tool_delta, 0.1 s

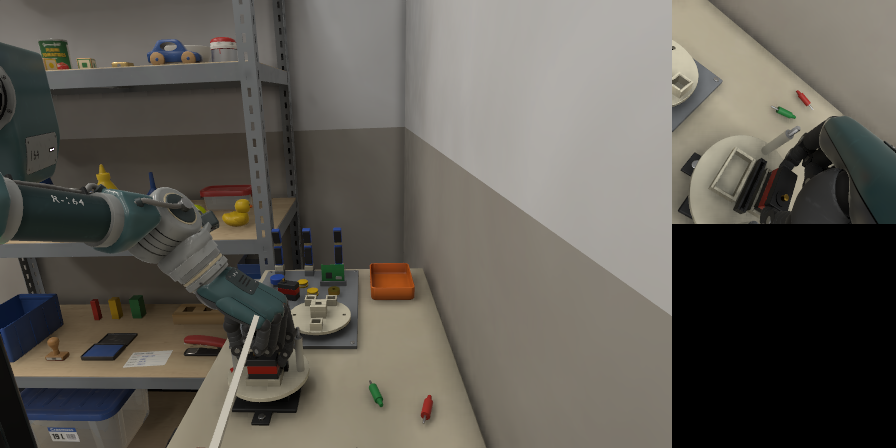R -112 334 472, -1 100 0, 100 1 -6, 22, tips 15 21 124, 15 71 125, 6 45 63, -10 43 56, -22 42 50. Base. Camera 397, -1 30 95, 100 4 0

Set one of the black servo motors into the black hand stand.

R500500505500500500485t501513497i502488497m500499500r500500500l500500500
